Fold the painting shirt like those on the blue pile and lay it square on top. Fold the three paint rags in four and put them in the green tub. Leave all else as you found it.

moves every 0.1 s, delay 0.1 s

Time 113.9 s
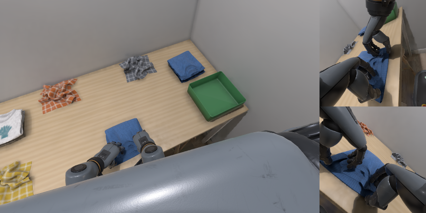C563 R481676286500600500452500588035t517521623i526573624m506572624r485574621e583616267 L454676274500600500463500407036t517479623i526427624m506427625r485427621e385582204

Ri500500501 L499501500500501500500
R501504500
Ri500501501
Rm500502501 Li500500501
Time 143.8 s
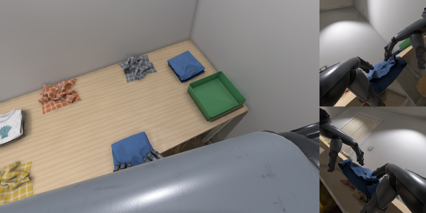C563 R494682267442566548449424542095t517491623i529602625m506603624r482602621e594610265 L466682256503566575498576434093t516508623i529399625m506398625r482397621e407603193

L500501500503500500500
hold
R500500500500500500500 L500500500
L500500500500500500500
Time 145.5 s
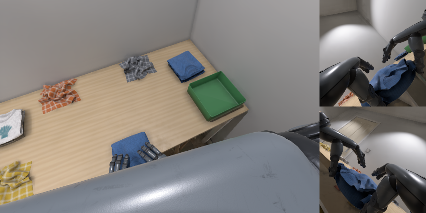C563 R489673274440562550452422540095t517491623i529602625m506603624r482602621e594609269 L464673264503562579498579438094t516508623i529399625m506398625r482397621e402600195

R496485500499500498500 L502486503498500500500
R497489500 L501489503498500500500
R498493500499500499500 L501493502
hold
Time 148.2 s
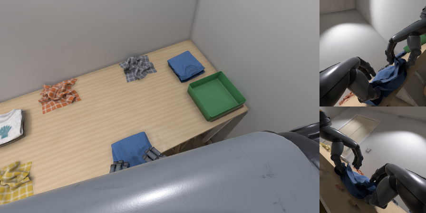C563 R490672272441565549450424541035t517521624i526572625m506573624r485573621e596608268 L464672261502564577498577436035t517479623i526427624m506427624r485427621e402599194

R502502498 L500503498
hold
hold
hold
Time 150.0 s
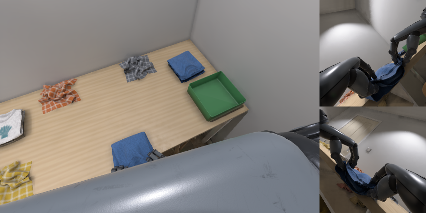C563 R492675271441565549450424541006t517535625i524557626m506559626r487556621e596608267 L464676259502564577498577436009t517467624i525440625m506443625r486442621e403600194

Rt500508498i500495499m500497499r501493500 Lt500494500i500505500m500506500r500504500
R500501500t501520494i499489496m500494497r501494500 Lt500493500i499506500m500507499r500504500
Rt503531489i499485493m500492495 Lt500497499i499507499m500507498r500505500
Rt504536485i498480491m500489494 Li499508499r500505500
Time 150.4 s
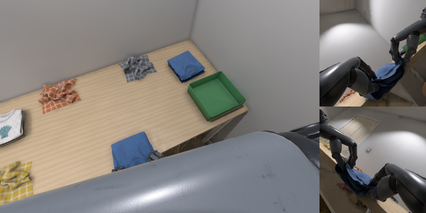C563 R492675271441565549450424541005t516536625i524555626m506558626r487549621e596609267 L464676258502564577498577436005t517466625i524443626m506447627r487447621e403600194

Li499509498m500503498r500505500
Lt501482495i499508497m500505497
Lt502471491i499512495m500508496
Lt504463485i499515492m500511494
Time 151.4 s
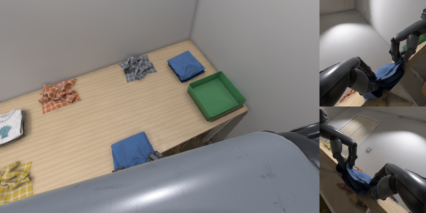C563 R492675271441565549450424541003t516538625i524556626m506559626r487548621e596608267 L464676259502564577498577436002t517464625i524445625m506446626r487452621e403600194

R500491500 L499491501
R499488501 L499488501
R499486502 L499486502
R499486502 L499485502
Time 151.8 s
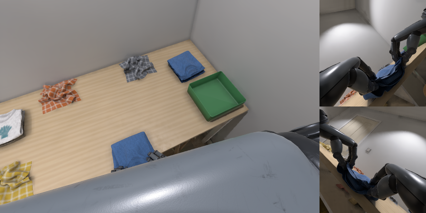C563 R492671271441565549450424541003t516538625i524556626m506559626r487548621e598606268 L464671259502564577498577436002t517464625i524445625m506446626r487453621e400597193

R498486502 L499486503
R498487504 L498487504
R497487505 L497487505
R496487506 L497487506
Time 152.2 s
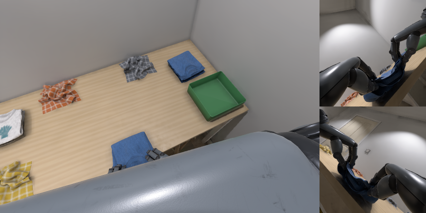C563 R491666272441565549450424541003t516538625i524556626m506559626r487548621e600605269 L463666260502564577498577436002t517464625i524445625m506446626r487453621e398595193

R497489506 L496489506
R497491505 L497491506
R498494503 L498494504
R499497502
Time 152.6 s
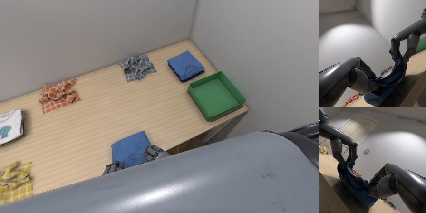C563 R489661275441565549450424541003t516538625i524556626m506559626r487548621e601603270 L462661263502564577498577436002t517464625i524445625m506446626r487453621e395591193

hold
hold
hold
hold
R499497502 L499496502
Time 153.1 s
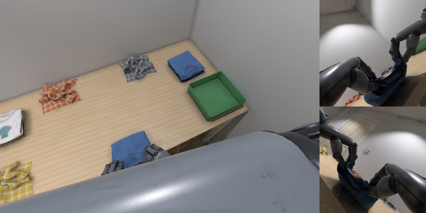C563 R489660275441565549450424541003t516538625i524556626m506559626r487548621e601603270 L461661263502564577498577436002t517464625i524445625m506446626r487453621e395591193

R497493505 L497493505499500500500
R495489508499501499500 L496489508498500500500
R494487511 L494486511498500500500
R492484513498501498500 L493483513498501500500
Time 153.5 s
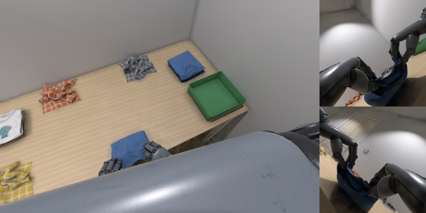C563 R488656278442566549450425542003t516538625i524556626m506559626r487548621e602602271 L460656266503566575498575434002t517464625i524445625m506446626r487453621e392588194

R491481515498502498500 L492481515497501500500
R489479517498502498500 L490480518497501500500
R488479519498502497500 L489479520497501500500
R487478521498504497500 L488478521496501501500
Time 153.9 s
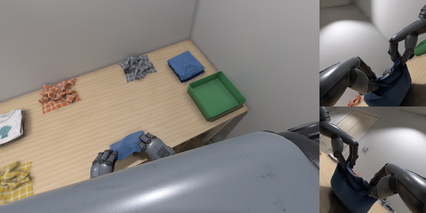C563 R484649285445569548448427546003t516538625i524556626m506559626r487548621e603601272 L456649272504569572497573431002t517464625i524445625m506446626r487453621e388583195

R487478521497505497500 L487478522496502501500
R486479521497505497500 L487480522496502500500
R486480522497505497500m500488495e491507503 L487480523496502500500
R487480523498505497500 L488480523496502500500
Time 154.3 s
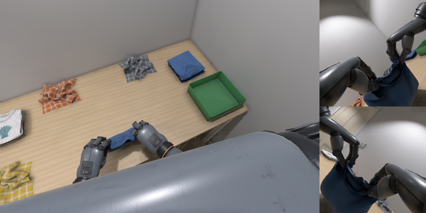C563 R478640294452574548448432552003t516538625i524556626m506559626r487548621e602602271 L451640282505574567495568427002t517464625i524446625m506446626r487453621e382573199

R489479524498504497500 L490480523496502500500
R493480524497503498500 L494480523496501501500
R497480525498503498500 L498480524497500501500
R500479526498503498500 L501480525497500500500
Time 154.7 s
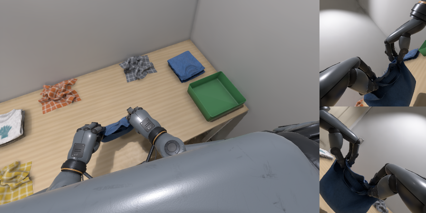C563 R475632304457578546448437558003t516537625i524556626m506559626r487548621e598605274 L448632292506578562492563422002t517464625i524446625m506446626r487453621e379564203

R503479528498503498500e499494516 L504481526497500500500e497500512
R506481529498503498500 L507481526497500501500
R507482530498503498500 L509481527497500501500
R508482529498503498500 L509482526497500500500
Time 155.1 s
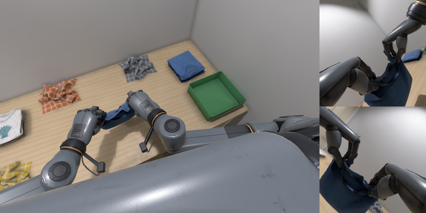C563 R477623318462581545449441563003t516537625i524555626m506559626r487548621e598601281 L450623304506581558492558419002t517464625i524446625m506446626r487453621e378566209

R508482528498502498500 L509482525497499500500
R508483528498501498500 L510484524
R508483529498500498500e506481518 L511484524498498501500
R510485529e508479517 L511485524498497501500
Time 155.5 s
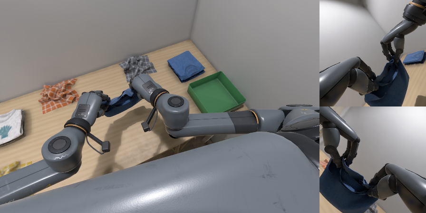C563 R480616330465583543448445565003t516537625i524555626m506559626r487548621e600595288 L454616315505584555493555417002t517464625i524446625m506446626r487453621e379573217

R511485529499500499500 L512485524498497500500
R512485528499500499500 L514486524499497500500e507518533
R512485528499500499500 L515486523499497500500
R513487526499500499500 L514487522498498500500
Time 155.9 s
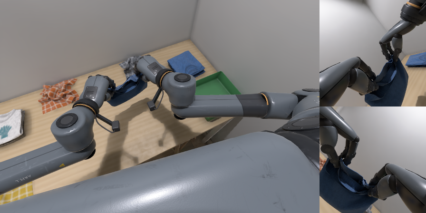C563 R485610341466585541446447566003t516537625i524555626m506559626r487548621e604586293 L460610325502585553497553415002t517464625i524446625m506446626r487453621e382581231

R513489524499500499500 L514489520498498501500
R511490521499500499500 L513490517499498501500
R510492518499500499500 L512492514
R508494514 L509494511500499500500
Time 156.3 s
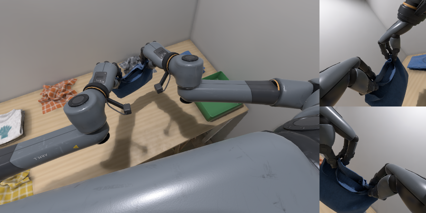C563 R489606350467586539445449566003t516537625i524555626m506559626r487548621e606580294 L465606332501586551499551414001t517464625i524446625m506446626r487453621e385585240

R505495510500500499500 L506496507499499500500
R503497505 L503497503
hold
L500499500
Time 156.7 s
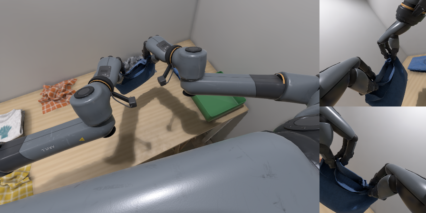C563 R491605353468586539445449566003t516537625i524555626m506559626r487548621e608576295 L467605335500587550500550413001t517464625i524446625m506446626r487453621e388588246

hold
hold
hold
hold
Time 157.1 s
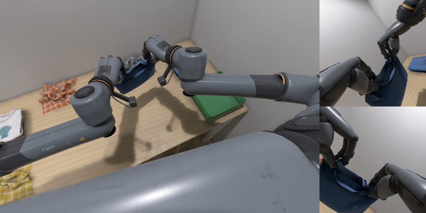C563 R491605353468586539445449566003t516537625i524555626m506559626r487548621e608576295 L467605335500587550500550413001t517464625i524446625m506446626r487453621e388588246

hold
B500500494
B500500479
R501500500 B500500460
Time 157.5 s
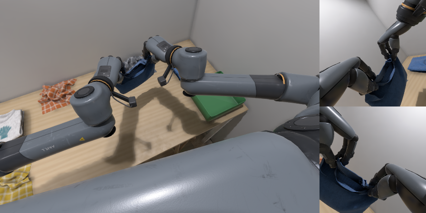C563 R491605353468586539445449566003t516537625i524555626m506559626r487548621e608576296 L467605335500587550500550413001t517464625i524446625m506446626r487453621e389587246

L502500500 B500500446
B500500443
L502499500 B500500451
R500499500 B500500466
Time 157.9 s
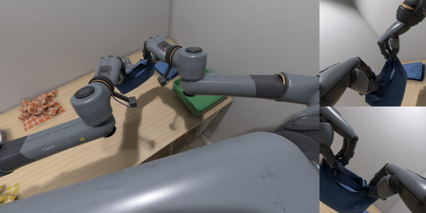C564 R491605353468586539445449566003t515537625i524555626m506559626r487548621e607576295 L467605335500587550500550413001t517464625i524446625m506447626r487453621e388588246

B500500486
R497500499 L497500499
hold
L499500499
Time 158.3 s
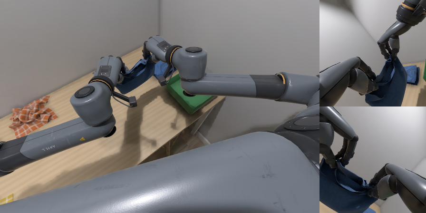C563 R491605353468586539445449566003t515537625i524555626m506559626r487548621e608576295 L467605335500587550500550413001t517464625i524446625m506447626r487453621e389588246

hold
hold
hold
hold
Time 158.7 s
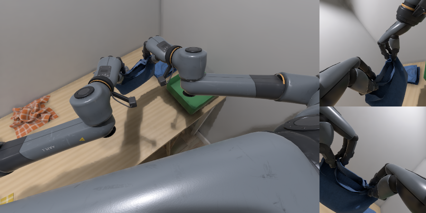C563 R491605353468586539445449566003t515537625i524555626m506559626r487548621e607576295 L467605335500587550500550413001t517464625i524446625m506447626r487453621e388588246

hold
hold
R500502500 L500502500
R500508500e500508500 L500508500e500508500
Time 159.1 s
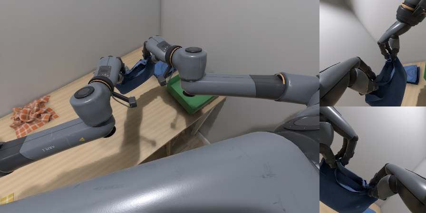C563 R491605353468586539445449566003t515537625i524555626m506559626r487548621e608577295 L467605335500587550500550413001t517464625i524446625m506447626r487453621e388588246

R500516500e500516500 L500516500e500517500
R500523500e500522499 L500523500e500522500
R500525500e500524498 L500525500e500522499
R500523500e500522499 L500523499e500522499
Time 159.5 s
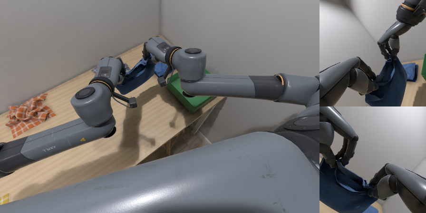C563 R491607353468586539445449566003t515537625i524555626m506559626r487548621e607577295 L467606335500587550500550413001t517464625i524446625m506447626r487453621e389588245

R500518500e500520501 L500519499e500521500
R500512499e501514502 L500512499e499517502
hold
hold
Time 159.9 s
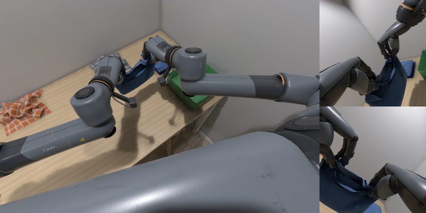C563 R491605353468586539445449566003t515537625i524555626m506559626r487548621e608576295 L467605335500587550500550413001t517464625i524446625m506447626r487453621e388588246

L500499500
hold
hold
hold
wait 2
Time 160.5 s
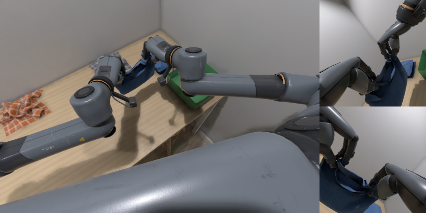C563 R491605353468586539445449566003t515537625i524555626m506559626r487548621e608576295 L467605335500587550500550413001t517464625i524446625m506447626r487453621e389588246

hold
hold
R500499504 L499499504
R499498509 L498498509
R498496514500501500500 L498497514500501500500
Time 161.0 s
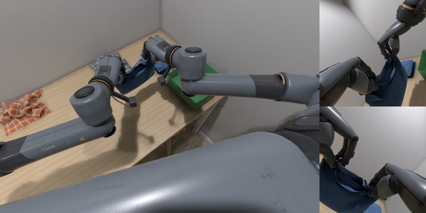C563 R491605354468586539445449566003t515537625i524555626m506559626r487548621e607576296 L467605336500586550500550414001t517464625i524446625m506447626r487453621e389587247

R498495517500502500500 L497496518500502500500
R499495521 L496495522500502500500
R499494524500502500500 L497495525500502500500e501492514
R499494526 L498495528500502500500e502492516
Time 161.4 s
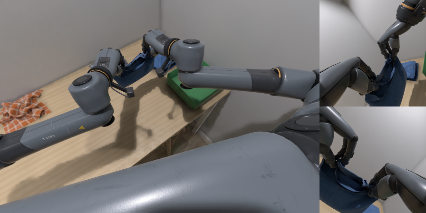C563 R490603362469586539446450567003t515537625i524555626m506559626r487548621e604575300 L466603345501587550498550413001t517464625i524446625m506447626r487453621e389585251

R500495528500502500500 L498495529500502500500e504494516
R500495528500502500500 L498496529500502500500e505495516
R501495528500502500500 L499496529500502500500e506495516
R502496528500502500500 L501497529500502500500e506495516
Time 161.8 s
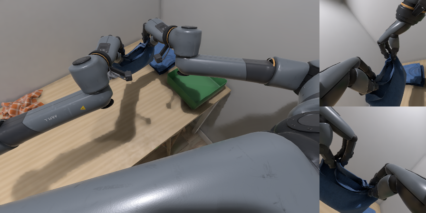C563 R490601374470587540448450569003t515537625i524555626m506559626r487548621e601574305 L465601357503587550495550413001t517464625i524446625m506447626r487453621e391583258

R502497528501502500500 L502498528500502500500
R503498527501502500500 L503499527
R504498527 L503499527
R505499527500500500500 L504500527
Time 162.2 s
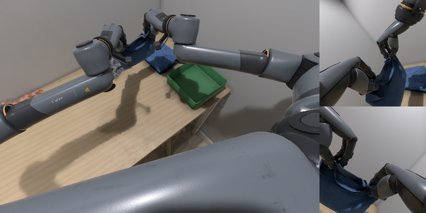C563 R491600385471586541450450570003t515537625i524555626m506559626r487548621e598573307 L466600368504587549493549413001t517464625i524446625m506447626r487453621e394582264

R505499528500499500500 L505500527501499500500
R506500528 L506500527501498500500
R507500528500499500500 L507501527500498500500e516497519
R508500528 L508501527e517495519
